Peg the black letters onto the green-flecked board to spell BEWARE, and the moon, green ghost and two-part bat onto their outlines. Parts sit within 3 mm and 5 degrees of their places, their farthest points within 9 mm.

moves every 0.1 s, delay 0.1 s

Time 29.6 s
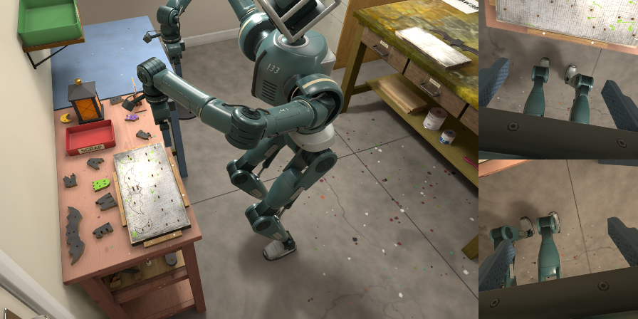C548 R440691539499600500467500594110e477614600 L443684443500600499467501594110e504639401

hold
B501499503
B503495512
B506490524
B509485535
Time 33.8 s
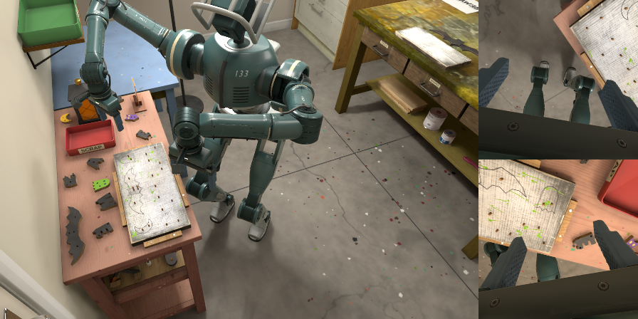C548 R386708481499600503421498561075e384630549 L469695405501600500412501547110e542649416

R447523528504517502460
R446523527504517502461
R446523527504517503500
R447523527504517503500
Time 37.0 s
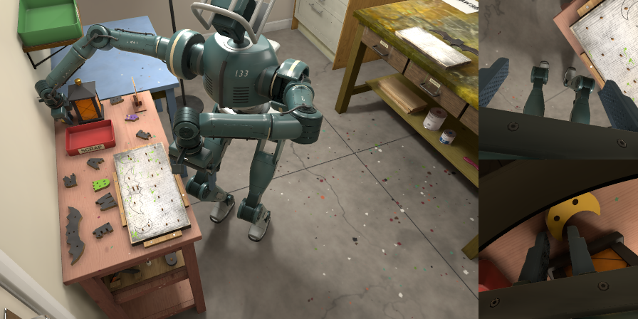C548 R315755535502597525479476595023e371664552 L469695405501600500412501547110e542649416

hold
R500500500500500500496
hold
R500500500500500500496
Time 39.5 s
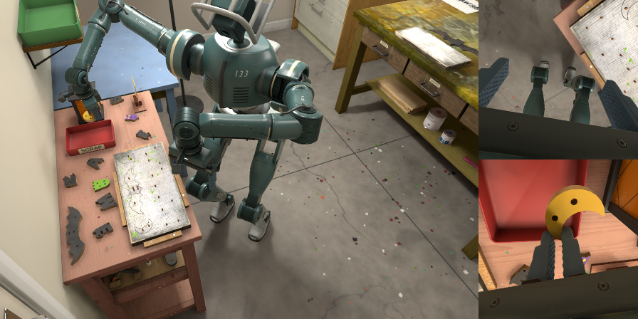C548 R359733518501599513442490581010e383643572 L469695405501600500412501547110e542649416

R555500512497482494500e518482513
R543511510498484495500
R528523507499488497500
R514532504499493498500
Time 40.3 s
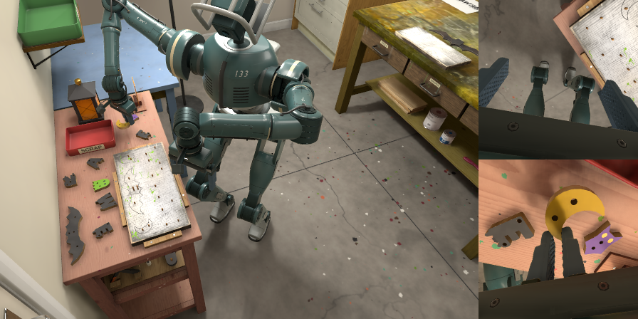C548 R386746524506599510417499556010e383644575 L469695405501600500412501547110e542649416

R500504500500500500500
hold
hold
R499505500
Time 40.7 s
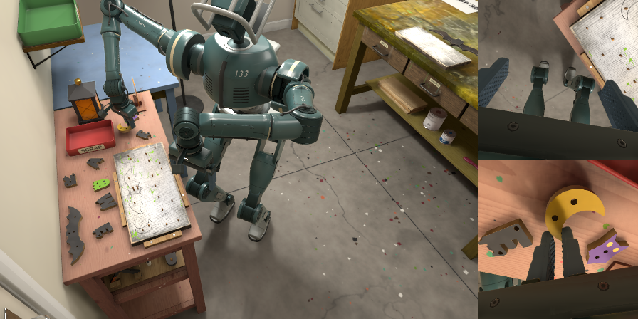C548 R386751524506599510417500555010e382647575 L469695405501600500412501547110e542649416

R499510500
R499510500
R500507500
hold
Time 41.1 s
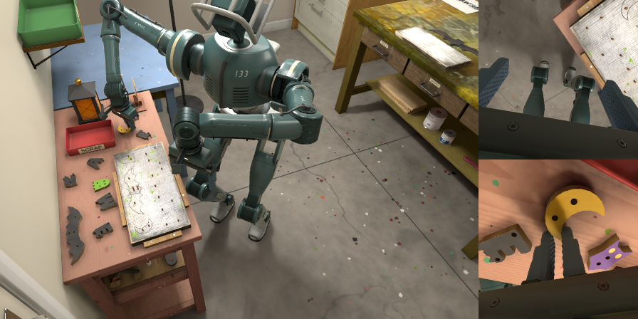C548 R386754524506599510417500555010e381650575 L469695405501600500412501547110e542649416

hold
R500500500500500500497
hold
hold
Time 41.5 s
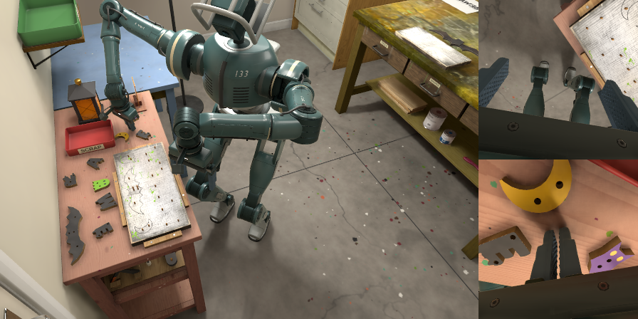C548 R386755524506599510417500555005e380651575 L469695405501600500412501547110e542649416

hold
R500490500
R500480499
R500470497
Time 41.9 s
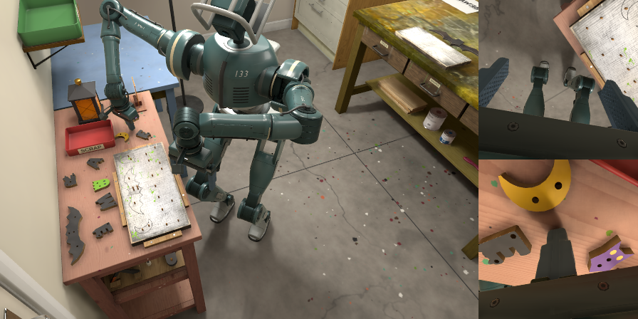C548 R386754524506599510417500555000e381649575 L469695405501600500412501547110e542649416

R500463494499499501540
R499455488497498501540
R499449483496497501540
R498446481496496502540
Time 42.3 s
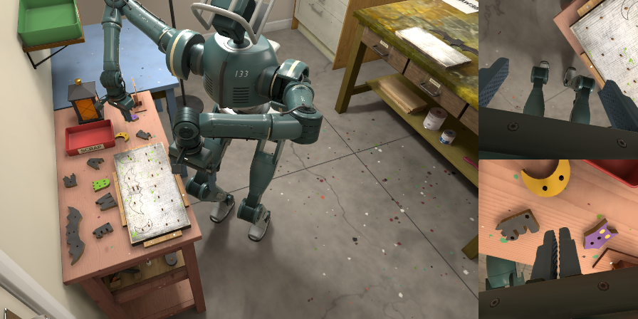C548 R386738521505600508416500554010e387639577 L469695405501600500412501547110e542649416

R499446481496496502540
R499448481496497501540e513489506
R499452482497497501534e510490503
R499463487498497501500e506494501
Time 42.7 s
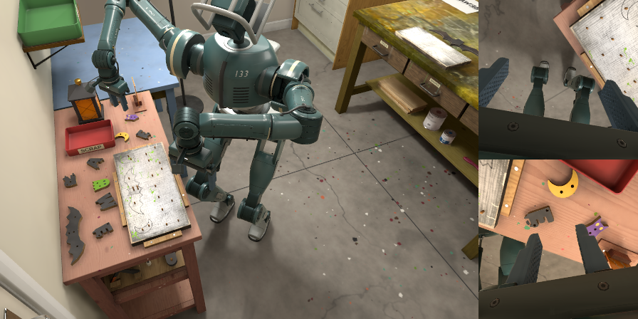C548 R385717515502600503413500550041e395632581 L469695405501600500412501547110e542649416

R499476491498498501500
R499489495
hold
R500500500
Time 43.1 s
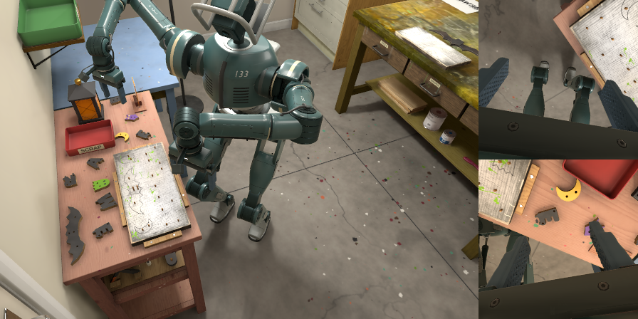C548 R385703510500600500412500547071e396631582 L469695405501600500412501547110e542649416

hold
hold
B500499495
B500497485
B500494474
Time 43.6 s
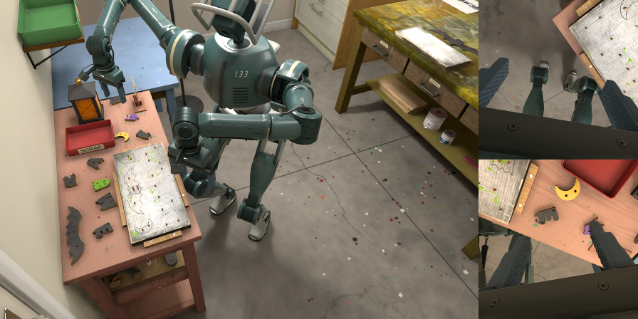C548 R385703511500600500412500548071e397631582 L468695406501600500412501548110e542649416

B499491464
B499489455
B499487446
B499486438
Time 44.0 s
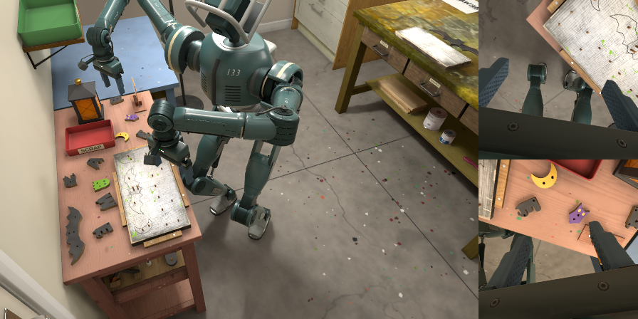C548 R380703527500600500418500558071e400631595 L450695413501600500418501558110e527649414

B498485432
B498483428
B498482424
B498482421
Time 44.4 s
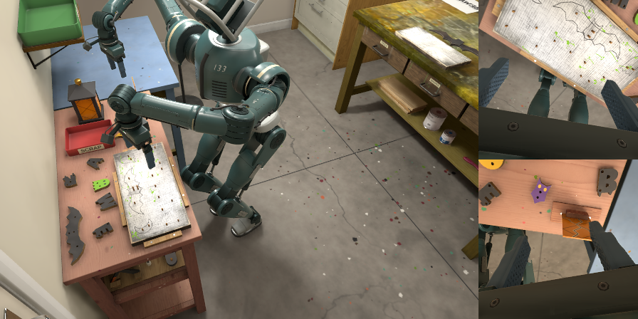C548 R377703557500600500432500574071e410631618 L422695431501600500432501574110e499649416

B497482421
B497482422
B498482424
B498483427
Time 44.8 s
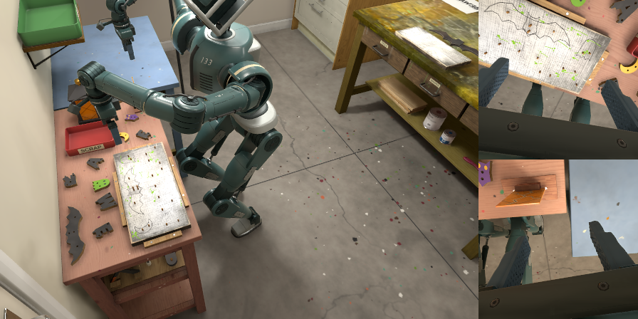C548 R382703592500600500452500588071e428631643 L395695458501600499452501588110e466649425

B498485432
B499486439
B499488447
B499490455
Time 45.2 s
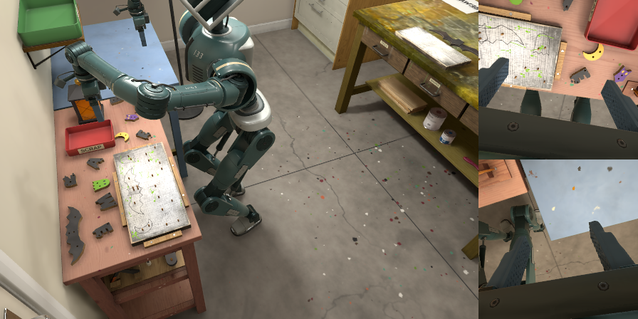C548 R392703618500600500470500595071e449631660 L378695485500600499470501595110e440649439

B499492464
B500494474
B500496485
hold
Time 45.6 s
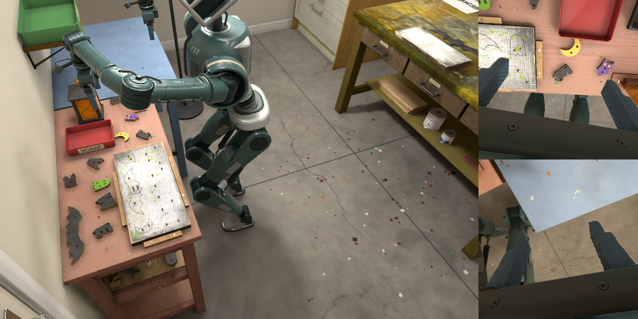C548 R399703631500600500480500598071e461631668 L372695500500600499480501598110e427649449

hold
hold
hold
hold
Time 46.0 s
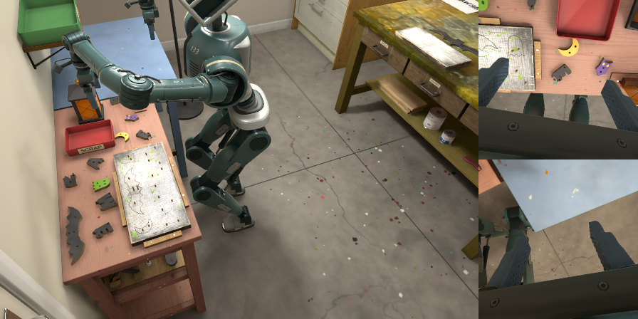C548 R399703631500600500480500598071e462631668 L372695500500600499480501598110e426649450

L497494495500498500460
L493490487500494500460
L487492475500487500460
L482500465500480500500
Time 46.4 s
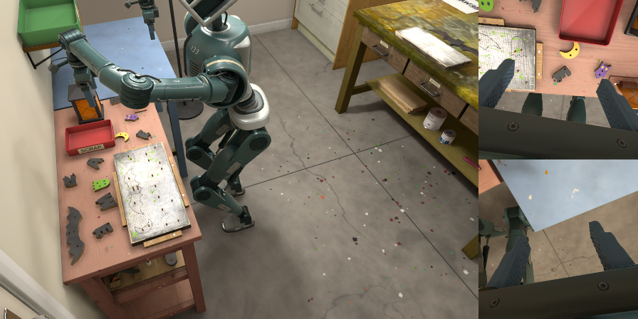C548 R399703631500600500480500598071e462631668 L370692497500600499476501597098e427649450

L479513461501473500500
L480526463500470500500
L485540474500473501500
L492551486500477501500
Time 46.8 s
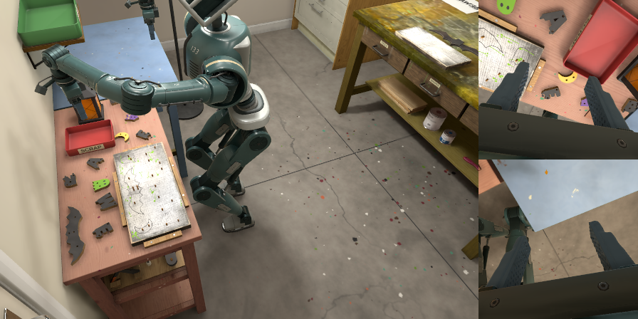C548 R399703631500600500480500598071e462631668 L361700480501600500438500579067e428652447

L496556493500479500500
L497557495500480500500e498521496
L497557495500480500500
L497555495500480500500
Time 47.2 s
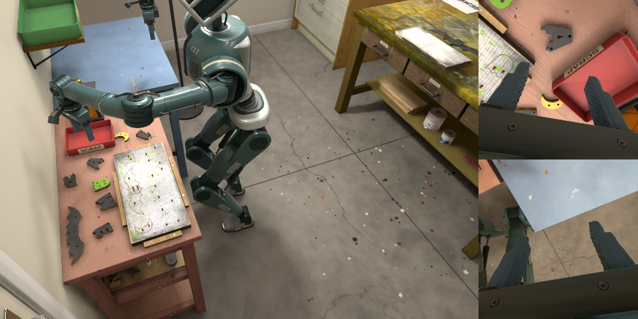C548 R399703631500600500480500598071e462631668 L360724477500600500417500555067e427662444

L497552495500481500500
L497547496500483501500
L498534497500488501500
L499522498500492500500
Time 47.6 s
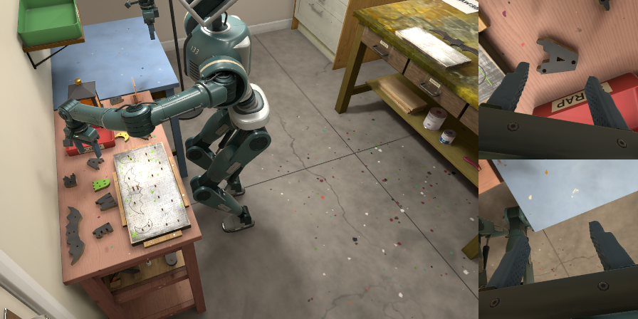C548 R399703631500600500480500598071e462631668 L359746475500600500405500531067e425672445

L500510499500496500500
L500503500
L500500500
hold
L500501500
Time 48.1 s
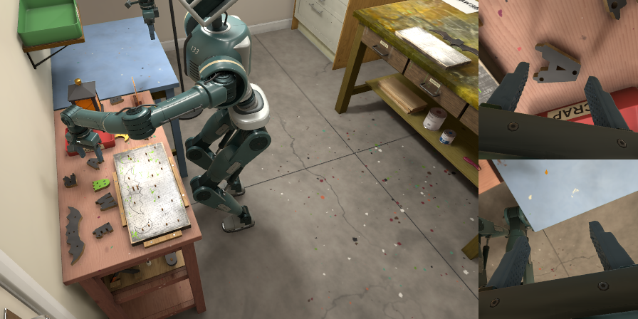C548 R399703631500600500480500598071e462631668 L358750475500600500403500526067e425675445

L499508501
L498516502
L499518502
L499515500
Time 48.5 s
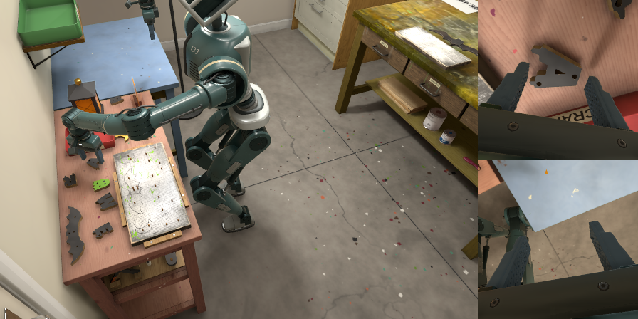C548 R399703631500600500480500598071e462631668 L358753475500600500403500526067e424677446

L500508500
hold
L500500500
L500500500500500500460
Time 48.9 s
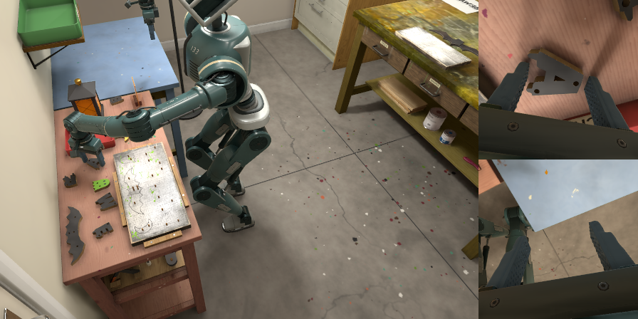C548 R399703631500600500480500598071e462631668 L358757475500600500403500526067e423679447

L500500500500500500460
L500500500500500500460
L500500500500500500460
L500500500500500500490
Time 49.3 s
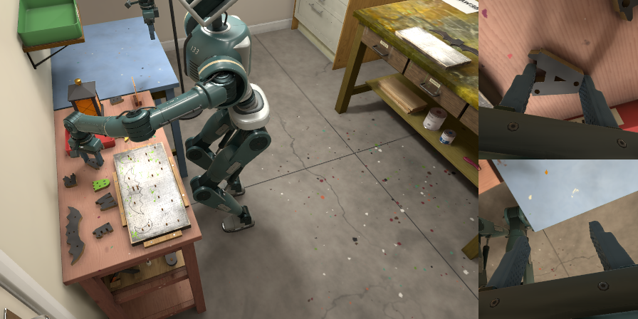C548 R399703631500600500480500598071e462631668 L358757475500600500403500526051e423679447

L500500500500500500490
L500500500500500500490
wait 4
L500490500
L502480499
L513476497500497500500
L526478493500493500500e519481477
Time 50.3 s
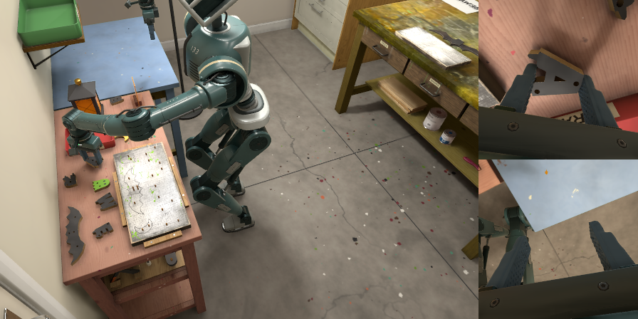C548 R399703631500600500480500598071e462631668 L358753475500600500403500526050e424677446

L538477489500489500500
L546478487500487499500
L551484486500486499500
L553490486500485500500
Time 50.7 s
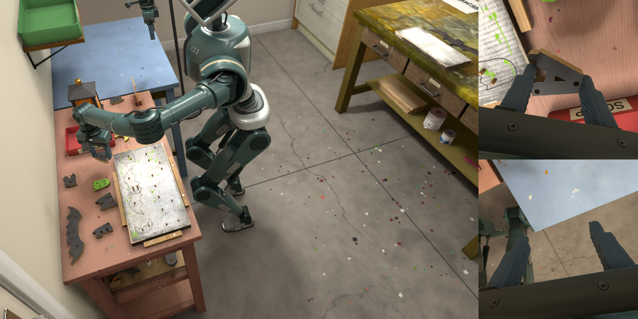C548 R399703631500600500480500598071e462631668 L373743471499600499401499512050e436669434

L555496485500485499500
L555499485500485499500
L555503485500485499500
L554506485500485500500e550505483
